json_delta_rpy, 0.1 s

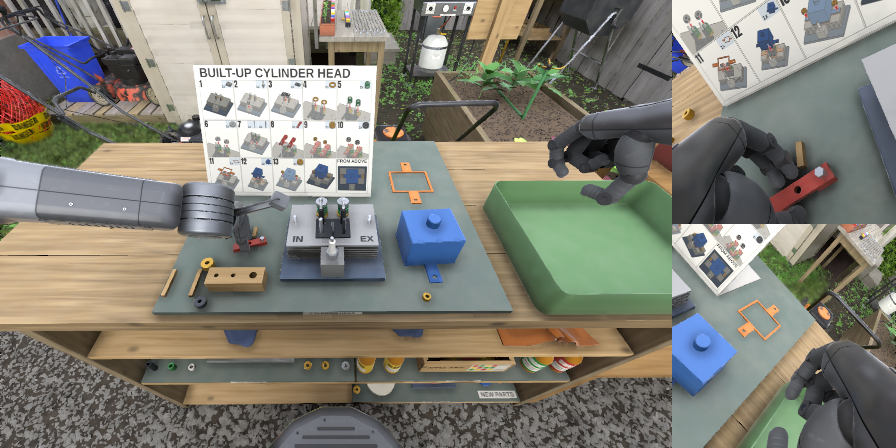R 369 -328 247, 0 0 -100, 97 26 0, 16, tips 18 25 106, 17 68 108, 6 43 74, -10 40 66, -22 39 59. L 448 196 28, 0 0 -100, -95 -32 0, 23, tips 15 -28 124, 24 -66 125, 6 -65 125, -10 -40 66, -21 -39 59. Base. Head 0 45. Camera 72 -3 492, 68 0 -73, 0 -100 0

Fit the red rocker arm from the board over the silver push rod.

{"left": {"grip": 0.22, "thumb": {"thumb_x": -0.1, "thumb_y": -2.3, "thumb_z": -0.5}, "index": {"index_x": 0.3, "index_y": 1.4, "index_z": 0.3}, "middle": {"middle_x": 0.0, "middle_y": 2.1, "middle_z": 0.0}}}
